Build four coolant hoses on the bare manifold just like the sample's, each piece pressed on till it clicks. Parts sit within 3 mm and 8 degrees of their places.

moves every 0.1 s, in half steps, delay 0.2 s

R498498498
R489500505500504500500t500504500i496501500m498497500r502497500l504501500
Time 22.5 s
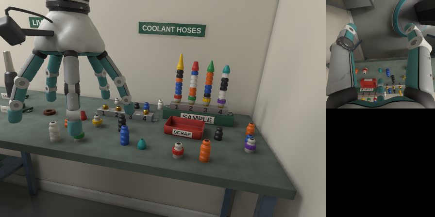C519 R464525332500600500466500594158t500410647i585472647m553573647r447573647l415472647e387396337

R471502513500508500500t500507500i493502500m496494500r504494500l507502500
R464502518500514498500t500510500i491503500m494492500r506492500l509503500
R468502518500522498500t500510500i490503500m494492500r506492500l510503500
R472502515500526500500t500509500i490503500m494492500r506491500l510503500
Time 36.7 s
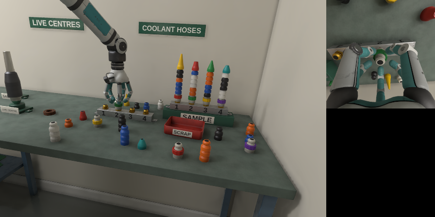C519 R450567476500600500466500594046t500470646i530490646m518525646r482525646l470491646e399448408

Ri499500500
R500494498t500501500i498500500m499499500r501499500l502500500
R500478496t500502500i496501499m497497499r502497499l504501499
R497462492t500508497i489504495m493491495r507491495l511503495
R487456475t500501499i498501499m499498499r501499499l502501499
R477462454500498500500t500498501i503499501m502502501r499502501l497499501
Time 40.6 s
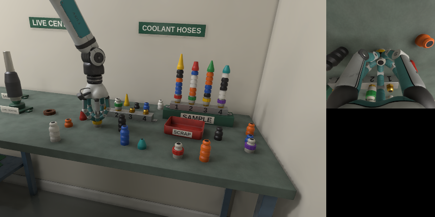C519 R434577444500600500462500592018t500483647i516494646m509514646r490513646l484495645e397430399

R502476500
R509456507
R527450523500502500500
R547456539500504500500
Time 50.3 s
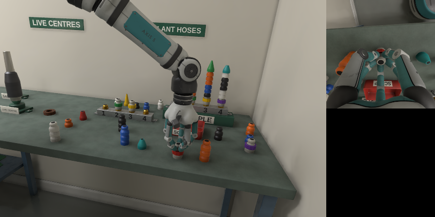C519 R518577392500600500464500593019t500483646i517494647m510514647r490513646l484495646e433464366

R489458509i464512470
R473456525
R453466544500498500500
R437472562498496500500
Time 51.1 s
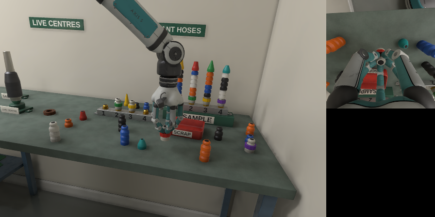C519 R502566408500600499461501592018t500483646i516495646m510514646r490513646l484495646e424444375

R426474571500494500500
R426474571
R428474571500496502500
R428474571500494502500
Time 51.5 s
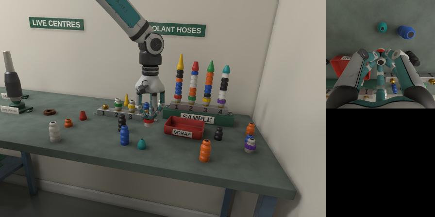C519 R487561424501600500457501590018t500483646i516495646m510514646r490513646l484495646e416436383

R428476571502494502500r524471471
R426478571502494500500
R426482571500494500500
R426484571500494500500
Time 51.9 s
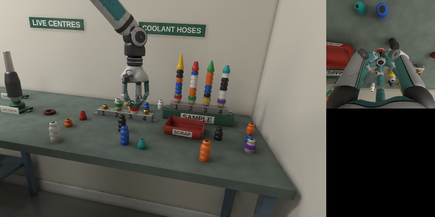C519 R471556440500600500454500589018t500483646i516495646m510514646r490513646l484495646e407431390

R426486573500494502500
R426486573
R426488571502496500500
R426494571502494500500
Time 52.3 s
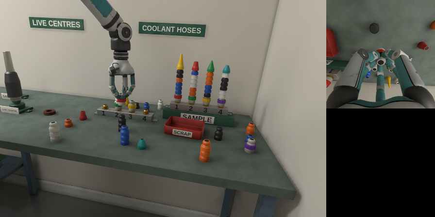C519 R455553457500600499450500586018t500483646i516495646m510514646r490513646l484495646e399430397

R427504569500494500500
R438524559500496502500
R451540546
R469542528502498500500
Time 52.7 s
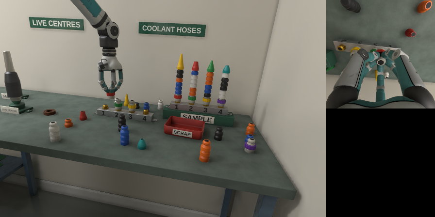C519 R439554473500600499447501585018t500483646i516495646m510514646r490513646l484495646e392433405

R482534514
R491518505
Rr524472472l534511471
hold
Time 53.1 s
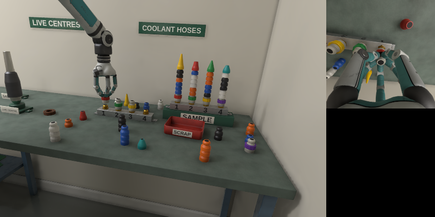C519 R433562479500600500446500584018t500483646i516495646m510514646r490513646l484495646e390438409

hold
R500508496
R497520494
R498520496
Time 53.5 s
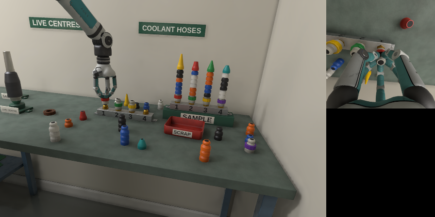C519 R433563479500600500446500584018t500483646i516495646m510514646r490513646l484495646e391439409

R500514498
R500514496
R498514496
R498522496t500529479i462513468m477467467r526471469l535512468
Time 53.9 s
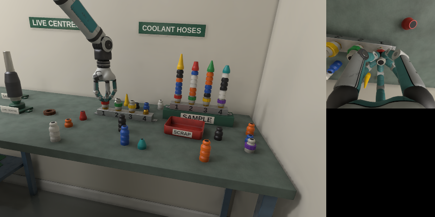C519 R433567479500600500446500584018t500483646i516495646m510514646r490513646l484495646e391441410

R498532496t500532476i459514462m475464461r527467464l539513463
R498532496t500535472i455515455m473462455r527463456l541514458
Rt500536470i454515452m472461452r528462453l543514455
hold
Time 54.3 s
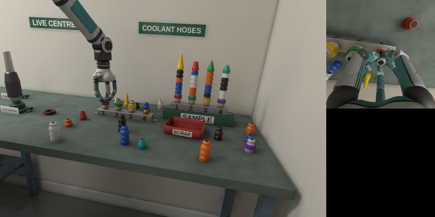C519 R433568479500600500446500584018t500483646i516495646m510514646r490513646l484495645e391443411

R497532494
R497528494
R497512494
R497496494
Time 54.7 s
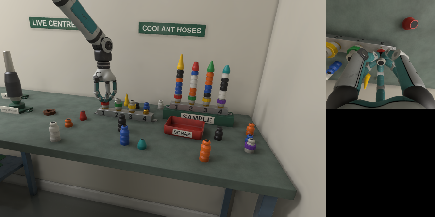C519 R433568479500600500446500584018t500484646i516495646m510514646r490513646l484495645e391443411

R497494494
hold
Rt500532476i459514461m474464461r526465461l539513463
R498492496t500530478i461513465m476466465r525467465l537512467
